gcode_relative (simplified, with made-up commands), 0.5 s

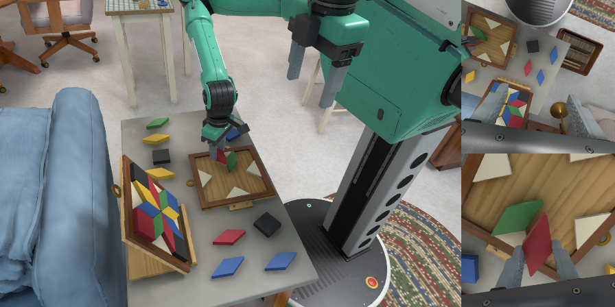R 413 -222 61, 1 -1 -100, 83 56 0, 37. L 391 78 464, 0 -1 -100, 0 100 -1, 79. Camera 712 411 724, -35 -63 -69, -90 44 5

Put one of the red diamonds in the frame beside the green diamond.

T1 G91 G1 X-0.4 Y6.8 Z-5.9 A0.0 B0.0 C0.0 S32.3
T2 G91 G1 X-0.2 Y0.6 Z0.0
